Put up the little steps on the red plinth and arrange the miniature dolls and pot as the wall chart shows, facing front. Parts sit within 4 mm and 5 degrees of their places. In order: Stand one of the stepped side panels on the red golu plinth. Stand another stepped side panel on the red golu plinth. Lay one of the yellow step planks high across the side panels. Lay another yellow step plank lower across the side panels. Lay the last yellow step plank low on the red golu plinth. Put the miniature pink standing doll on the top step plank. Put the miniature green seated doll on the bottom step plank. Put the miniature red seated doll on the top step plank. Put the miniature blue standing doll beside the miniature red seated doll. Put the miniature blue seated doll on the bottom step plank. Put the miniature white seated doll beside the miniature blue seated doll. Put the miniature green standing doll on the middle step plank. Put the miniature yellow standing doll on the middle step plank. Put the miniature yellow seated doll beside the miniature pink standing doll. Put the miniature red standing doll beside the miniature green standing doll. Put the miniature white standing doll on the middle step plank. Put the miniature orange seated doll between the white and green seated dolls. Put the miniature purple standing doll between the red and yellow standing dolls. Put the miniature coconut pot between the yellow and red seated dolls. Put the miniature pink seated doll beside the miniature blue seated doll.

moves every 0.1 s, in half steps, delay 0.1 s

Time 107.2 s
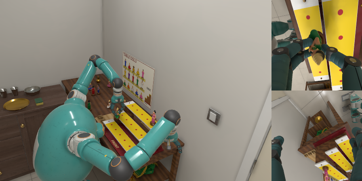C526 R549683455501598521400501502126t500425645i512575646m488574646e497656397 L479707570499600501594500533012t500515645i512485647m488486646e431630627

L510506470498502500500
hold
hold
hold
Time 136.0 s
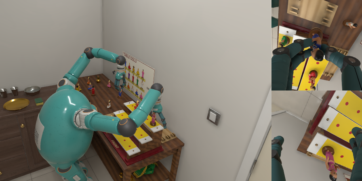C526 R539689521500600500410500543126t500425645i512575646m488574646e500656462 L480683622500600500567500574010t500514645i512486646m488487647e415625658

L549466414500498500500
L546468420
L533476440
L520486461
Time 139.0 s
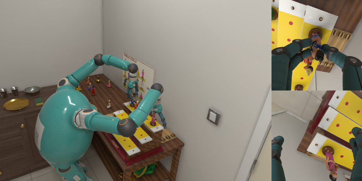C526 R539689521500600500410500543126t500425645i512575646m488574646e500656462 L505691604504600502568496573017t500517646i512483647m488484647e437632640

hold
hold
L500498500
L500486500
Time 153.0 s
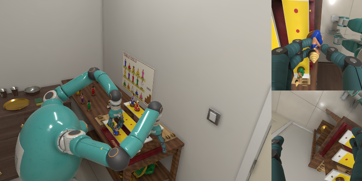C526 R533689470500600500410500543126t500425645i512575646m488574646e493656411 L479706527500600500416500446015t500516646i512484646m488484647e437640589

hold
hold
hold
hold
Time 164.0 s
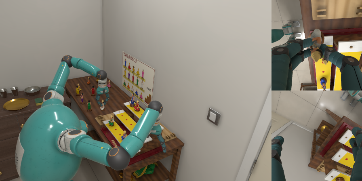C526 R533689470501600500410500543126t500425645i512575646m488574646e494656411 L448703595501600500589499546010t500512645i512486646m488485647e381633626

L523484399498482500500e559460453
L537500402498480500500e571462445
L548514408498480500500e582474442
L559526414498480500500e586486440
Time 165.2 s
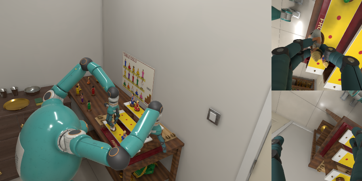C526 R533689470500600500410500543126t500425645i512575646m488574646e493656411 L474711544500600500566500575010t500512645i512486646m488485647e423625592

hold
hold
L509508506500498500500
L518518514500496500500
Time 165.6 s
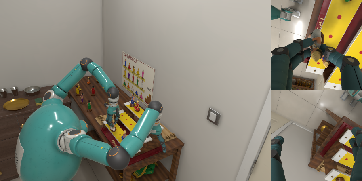C526 R533689470500600500410500543126t500425645i512575646m488574646e493656411 L474711544500600500566500575010t500512645i512486646m488485647e423625592

L528532522500494500500
L537542526500494500500
L539544527500494498500
L534540523500496498500
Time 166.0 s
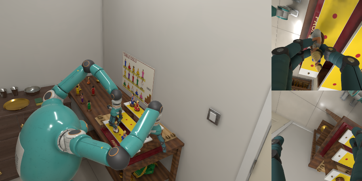C526 R533689470500600500410500543126t500425645i512575646m488574646e493656411 L480717548500600500564500577010t500512645i512486646m488485647e427629593

L521534515500498500500t500490496m500510496
L511528508500498500500
L504522503
L500518500
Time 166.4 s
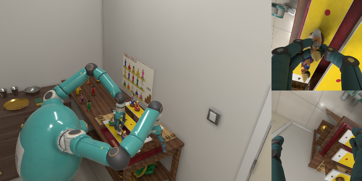C526 R533689470500600500410500543126t500425645i512575646m488574646e493656411 L485725552500600500562500579010t500512646i512486646m488486647e431634593

hold
hold
L500502500t500492497i500506498m500507497
Lt500497499i500502499m500502499
Lt500501500i500499500m500499500
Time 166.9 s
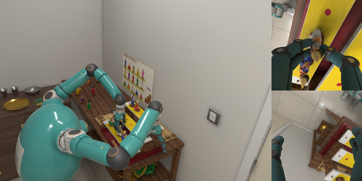C526 R533689470500600500410500543126t500425645i512575646m488574646e493656411 L485727552500600500562500579011t500513646i512485646m488485647e431635593

Lt500502500i500498500m500498500
Lt500503500i500497500m500497500
Lt500504500i500496500m500496500
Lt500511500i500492500m500492500
Lt500509500i500495500m500495500
Lt500506500
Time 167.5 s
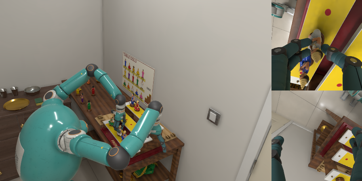C526 R533689470500600500410500543126t500425645i512575646m488574646e493656411 L485727552500600500562500579021t500518646i512480646m488480647e431635593

Lm500499500
L500498500
L500486500
L500468500
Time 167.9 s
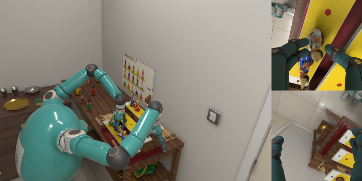C526 R533689470500600500410500543126t500425645i512575646m488574646e493656411 L485727552500600500562500579030t500524646i512477646m488477647e431635593

L500446500
L498432502
L491438512500506500500
L481458525500512500500
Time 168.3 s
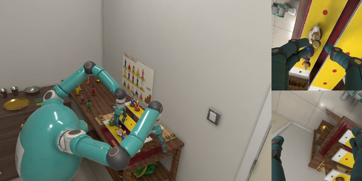C526 R533689470501600500410500543126t500425645i512575646m488574646e493656411 L484714553501600500563500578030t500524646i512477646m488477647e426630594

L465478548500522500500e457486540
L451490567500532500500
L440494579502538500500
L436492583502540500500
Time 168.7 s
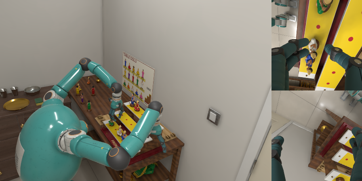C526 R533689470500600500410500543126t500425645i512575646m488574646e494656411 L475710566501600500578499562030t500524646i512477646m488477647e415628606

L435494584502542502500
L435496586500542502500
L435494586500542502500e412518557
L435494584502542502500e414518547
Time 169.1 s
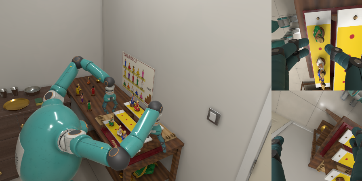C526 R533689470500600500410500543126t500425645i512575646m488574646e494656411 L462709583501600499592499538030t500524646i512477646m488477647e401631618

L435494584502542500500e411524543
L435494584502542500500e408528538
L435496586502542502500e412532531
L437494587502542502500
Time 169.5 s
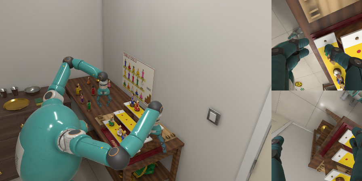C526 R533689470500600500410500543126t500425645i512575646m488574646e493656411 L448708601501600500600499508030t500524646i512477646m488477647e381636628

L435500584502542502500
L435506584502542500500
L437514585500542500500
L437522585500540502500
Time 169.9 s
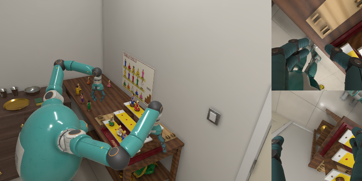C526 R533689470500600500410500543126t500425645i512575646m488574646e493656411 L432709622501600499596499473030t500524646i512477646m488477647e358647633

L438530583502540502500
L440536579502540500500
L440538579502540500500
L440538579502540500500
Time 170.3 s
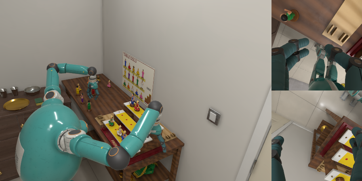C526 R533689470500600500410500543126t500425645i512575646m488574646e493656411 L421715638500600499586499449030t500524646i512477646m488477647e347653632

L441538576502538500500
L446536570502534500500
L460526553502526500500
L477516532500518500500
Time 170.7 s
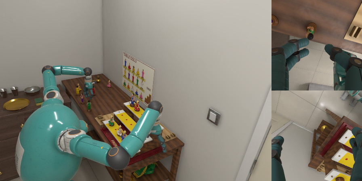C526 R533689470500600500410500543126t500425645i512575646m488574646e493656411 L409723654500600500570500428030t500524646i512477646m488477647e338658630

L489508514
hold
hold
hold
L504508501500502500500i500499500m500499500
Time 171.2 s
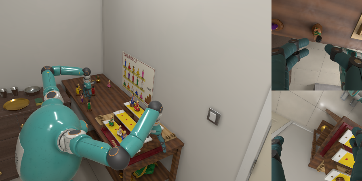C526 R533689470500600500410500543126t500425645i512575646m488574646e493656411 L406724657500600500566499425030t500524646i512477646m488477647e337659630

L506520499
L504536499
L504546499t500501500
L502550498
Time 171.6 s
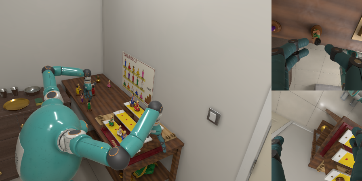C526 R533689470500600500410500543126t500425645i512575646m488574646e493656411 L407730657500600499565499424031t500524646i512477646m488476647e339659631

L502548498
L500540500500502500500
L500528500
hold
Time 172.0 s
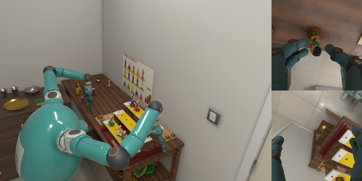C526 R533689470500600500410500543126t500425645i512575646m488574646e493656411 L408739656500600499565499424032t500525646i512477646m488476647e340659632

L500502500
L500500500
hold
Lt500495500i500504500m500504500
Lt500494500m500505500
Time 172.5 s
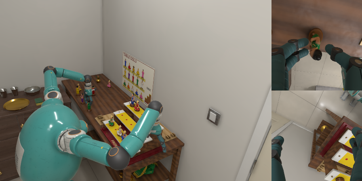C526 R533689470500600500410500543126t500425645i512575646m488574646e493656411 L408740656500600499564500423032t500525646i512477646m488476647e341659632

Lt500494500i500504500m500505500
Lt500494500i500504500m500505500
Lt500494500i500504500m500505500
Lt500494500i500504500m500505500
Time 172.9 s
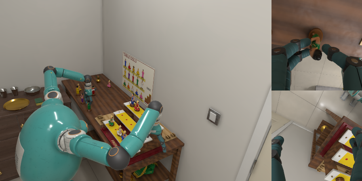C526 R533689470500600500410500543126t500425645i512575646m488574646e493656411 L408740656500600499564499423019t500518646i512481646m488482647e341659632

Lt500494500i500504500m500505500
Lt500494500i500504500m500505500
Lt500497498i500501499m500502499
Lt500493496i500504498m500505497
Lt500490495i500507497m500508496
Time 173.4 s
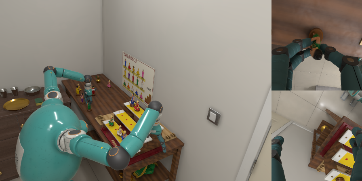C526 R533689470500600500410500543126t500425645i512575646m488574646e493656411 L408740656500600499564499423012t500513646i512484647m488485647e341659632

Lt500489495i500508497m500509496
L500498500
L500484500
L502468498502498500500i500507498
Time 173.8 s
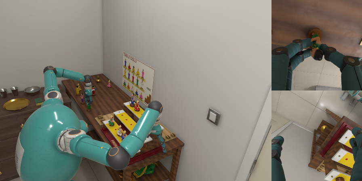C526 R533689470500600500410500543126t500425645i512575646m488574646e493656411 L408740656500600499564499423010t500513645i512485646m488486646e341659632

L506448493502496500500
L514434482500492500500
L533440460498484500500
L551452441498474500500
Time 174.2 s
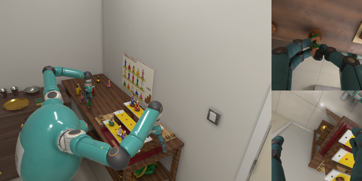C526 R533689470501600500410500543126t500425645i512575646m488574646e493656411 L410728654500600500568500427010t500512645i512485646m488486646e340658631

L560460429500470500500
L563460425500468500500
L563458423500466500500e555474510
L565458424498466500500e562468507
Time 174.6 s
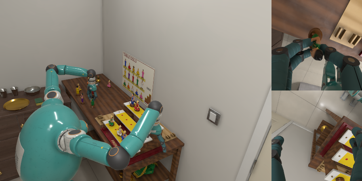C526 R533689470500600500410500543126t500425645i512575646m488574646e493656411 L421720640500600500581500441010t500513645i512485646m488486646e347656633

L565458424498466500500e565466503
L563460425498466500500
L563458425500468500500
L563458423500468500500
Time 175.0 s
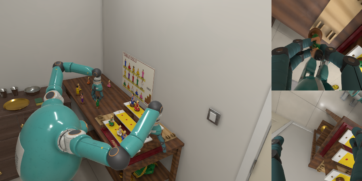C526 R533689470500600500410500543126t500425645i512575646m488574646e494656411 L435711624500600500593500463010t500513645i512485646m488486646e361649634

L563460423498466500500
L563460425498466500500e574460479
L563458425498466498500e576458471
L565458424500466498500e575458465
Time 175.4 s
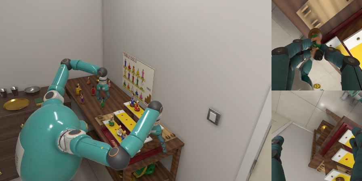C526 R533689470500600500410500543126t500425645i512575646m488574646e494656411 L448702607499600500599501487010t500513645i512485646m488486646e378641631

L563462423500466500500e580464460
L563462423498468500500e575466454
L565466424498468498500
L565474422500466500500
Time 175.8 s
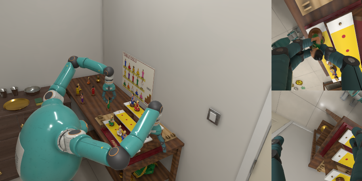C526 R533689470501600500410500543126t500425645i512575646m488574646e493656411 L462694590500600500599500512010t500512645i512485646m488486646e394632622

L566478420500464500500
L568486418498464498500
L568494418498464498500e570486429
L568498418500464500500e567490422
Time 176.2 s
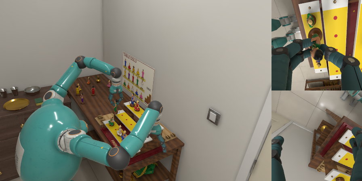C526 R533689470501600500410500543126t500425645i512575646m488574646e494656411 L477689573500600500592500538010t500513645i512485646m488486646e411628609

L568498418500466500500e567496416
L568498418500466498500e562506417
L565498422500466498500e558514418
L558498428498468498500e549514420
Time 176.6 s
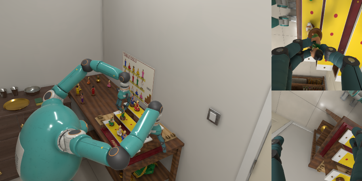C526 R533689470500600500410500543126t500425645i512575646m488574646e494656411 L494689553500600500577500564010t500512645i512485646m488486646e429628586

L544498448498476498500
L527500467500486500500
L513500486500494500500
hold
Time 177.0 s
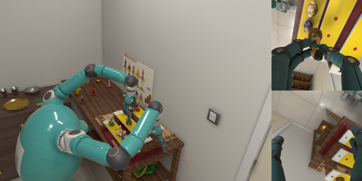C526 R533689470500600500410500543126t500425645i512575646m488574646e493656411 L502689542499600500566500575010t500512645i512485646m488486646e435631575

L500500500
hold
L502500500
L509508506500500498500
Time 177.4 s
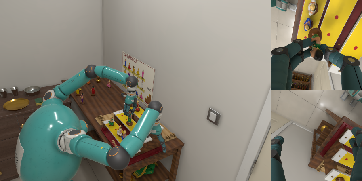C526 R533689470500600500410500543126t500425645i512575646m488574646e493656411 L502689542500600500566500575010t500512645i512485646m488486646e435631576

L516520512
L529534518502502498500
L538544524503504496500
L540546525503504496500
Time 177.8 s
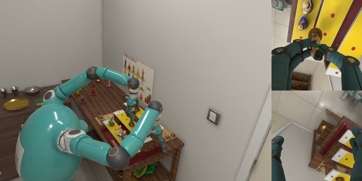C526 R533689470500600500410500543126t500425645i512575646m488574646e493656411 L507694545501600501567498574010t500513645i512485646m488486646e437634576

L534544522
L523536515502502498500
L511530506
L504522503
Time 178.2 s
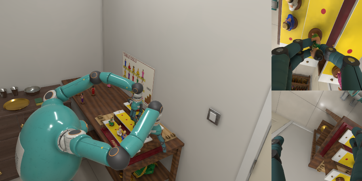C526 R533689470500600500410500543126t500425645i512575646m488574646e493656411 L513704549503600503568496573010t500513645i512485646m488486646e442642575

L500516500
L500508500
L500504500
hold
hold
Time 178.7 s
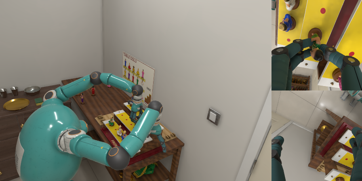C526 R533689470500600500410500543126t500425645i512575646m488574646e493656411 L513706549503600503568496573010t500512645i512485646m488486646e442642576

Lt500495498i500503499m500504499
Lt500501500i500501500m500501500
Lt500502500i500498500m500499500
Lt500503500i500497500m500497500
Lt500503500i500496500m500496500
Lt500509500i500492500m500492500
Li500495500m500494500
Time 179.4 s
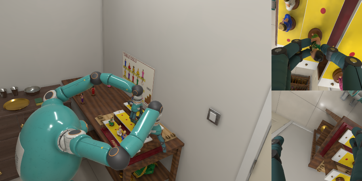C526 R533689470500600500410500543126t500425645i512575646m488574646e494656411 L513706549503600503568496573020t500518645i512481646m488481646e442642576

hold
hold
hold
L500492500
L500478500
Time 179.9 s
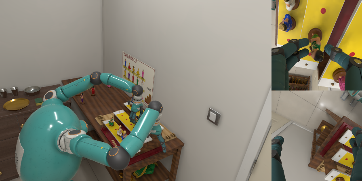C526 R533689470500600500410500543126t500425645i512575646m488574646e493656411 L513706549503600503568496573029t500524645i512478646m488477646e442642575

L500458500
L500438500
L495438503500502500500
L485454511500506500500
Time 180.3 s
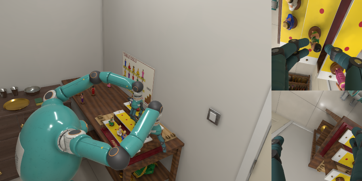C526 R533689470500600500410500543126t500425645i512575646m488574646e493656411 L513698549503600503568496573029t500524645i512478646m488477646e441640574

L472478527500510500500
L456498544500516500500
L441512557500524502500
L429516565500528502500
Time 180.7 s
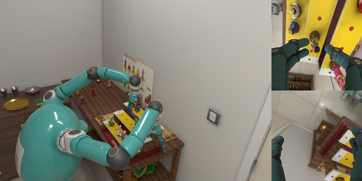C526 R533689470500600500410500543126t500425645i512575646m488574646e493656411 L508692555503600503574496567029t500524645i512478646m488477646e436634581

L424520570500530500500e435478586
L424520570500530500500
L424518570500530502500
L424520572499530504500
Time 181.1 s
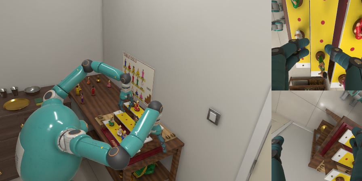C526 R533689470500600500410500543126t500425645i512575646m488574646e493656411 L490696571504600501588496547029t500524645i512478646m488477646e418630605

L424518572502530502500
L424516570502530502500
L424518570500530502500
L424518570500530502500e416516552
